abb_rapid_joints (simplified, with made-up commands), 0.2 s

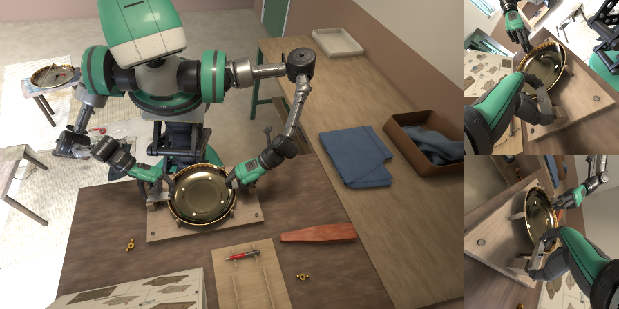R joints 58 26 -43 119 64 -78 -46, 476 38 72, 44 14 -89, -24 97 3, 68, tips 15 5 124, 24 90 126, 6 86 125, -10 43 56, -22 42 51. L joints 42 105 -36 117 137 -59 -74, 413 322 66, 4 -5 -100, -23 97 -6, 71, tips 14 -4 126, 24 -90 126, 7 -90 125, -11 -43 56, -22 -42 51. Torso joints 141. Base. Camera 841 286 796, -60 -1 -80, -4 100 2
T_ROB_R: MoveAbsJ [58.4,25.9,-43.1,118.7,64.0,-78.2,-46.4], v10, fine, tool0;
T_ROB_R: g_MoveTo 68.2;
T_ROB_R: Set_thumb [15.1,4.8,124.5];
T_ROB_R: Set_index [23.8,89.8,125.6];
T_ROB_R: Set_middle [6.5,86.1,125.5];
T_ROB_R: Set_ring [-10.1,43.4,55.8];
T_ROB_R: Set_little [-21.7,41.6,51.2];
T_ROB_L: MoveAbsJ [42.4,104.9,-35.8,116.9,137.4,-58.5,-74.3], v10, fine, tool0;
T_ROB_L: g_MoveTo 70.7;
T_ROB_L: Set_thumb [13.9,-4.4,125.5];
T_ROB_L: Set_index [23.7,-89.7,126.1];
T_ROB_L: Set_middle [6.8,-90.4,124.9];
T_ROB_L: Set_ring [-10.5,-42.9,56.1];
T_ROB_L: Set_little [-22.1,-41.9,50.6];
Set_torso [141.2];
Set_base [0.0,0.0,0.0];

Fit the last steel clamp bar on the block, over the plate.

T_ROB_R: MoveAbsJ [57.8,26.1,-43.4,118.9,63.5,-77.5,-46.9], v20, fine, tool0;
T_ROB_R: g_MoveTo 54.8;
T_ROB_R: Set_thumb [15.1,3.8,124.5];
T_ROB_R: Set_index [23.7,90.8,125.6];
T_ROB_R: Set_middle [6.5,87.1,125.5];
T_ROB_R: Set_ring [-10.4,42.9,55.8];
T_ROB_R: Set_little [-21.2,41.6,51.2];
T_ROB_L: MoveAbsJ [42.2,104.6,-36.2,116.7,137.4,-58.3,-74.4], v10, fine, tool0;
T_ROB_L: g_MoveTo 57.5;
T_ROB_L: Set_thumb [13.9,-3.3,125.5];
T_ROB_L: Set_index [23.6,-90.7,126.1];
T_ROB_L: Set_middle [6.8,-91.4,124.8];
T_ROB_L: Set_ring [-10.7,-43.1,56.1];
T_ROB_L: Set_little [-21.7,-42.0,50.5];
